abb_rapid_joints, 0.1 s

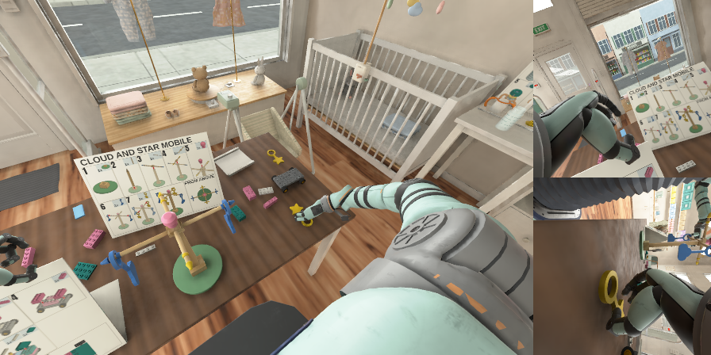R joints 20 59 -65 52 -19 54 -14, 383 -435 9, 60 5 -80, 1 100 7, 15, tips 14 20 90, 14 59 92, 5 37 62. L joints 17 67 -27 123 36 -43 84, 477 236 312, 36 -44 -82, -92 -5 -38, 23, tips 13 -15 91, 13 -63 91, 5 -37 62. Torso joints 338. Base. Head -34 46. Camera 80 -46 747, 55 -39 -74, -56 -83 2
T_ROB_R: MoveAbsJ [20.4,59.4,-65.4,52.0,-19.3,54.4,-13.7], vmax, fine, tool0;
T_ROB_R: g_MoveTo 14.9;
T_ROB_R: Set_thumb [13.9,20.3,90.4];
T_ROB_R: Set_index [14.3,59.0,91.6];
T_ROB_R: Set_middle [5.0,36.6,62.5];
T_ROB_L: MoveAbsJ [16.5,66.8,-27.3,123.3,35.7,-42.7,84.5], vmax, fine, tool0;
T_ROB_L: g_MoveTo 22.6;
T_ROB_L: Set_thumb [13.4,-14.9,90.7];
T_ROB_L: Set_index [13.5,-63.3,91.3];
T_ROB_L: Set_middle [5.4,-37.1,61.9];
Set_torso [337.7];
Set_base [0.0,0.0,0.0];
Set_head [-34.1,45.9];

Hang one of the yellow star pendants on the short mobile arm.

T_ROB_R: MoveAbsJ [20.7,57.7,-65.6,49.2,-19.7,55.4,-14.5], vmax, fine, tool0;
T_ROB_R: g_MoveTo 15.1;
T_ROB_R: Set_thumb [13.9,20.6,90.6];
T_ROB_R: Set_index [14.1,58.8,91.8];
T_ROB_R: Set_middle [5.1,36.9,62.7];
T_ROB_L: g_MoveTo 22.9;
T_ROB_L: Set_thumb [13.4,-14.0,90.5];
T_ROB_L: Set_index [14.0,-63.5,91.2];
T_ROB_L: Set_middle [5.5,-37.1,61.8];
Set_base [0.1,-0.1,0.0];
